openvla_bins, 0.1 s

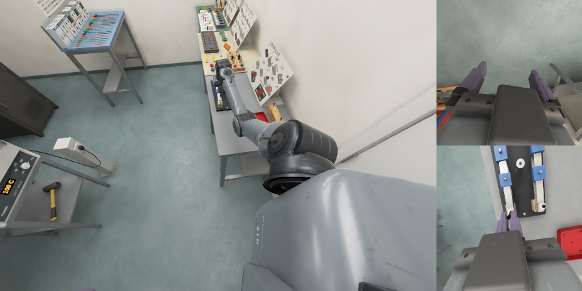R 14 -379 972, -5 17 98, 99 -14 7, 9. L -469 561 491, 0 50 87, 22 -85 49, 94. Base. Head -77 60. Camera 1673, 0 -50 -87

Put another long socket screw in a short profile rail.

128 129 129 128 128 128 0 128 128 128 128 128 128 255 128 128 128 128 128
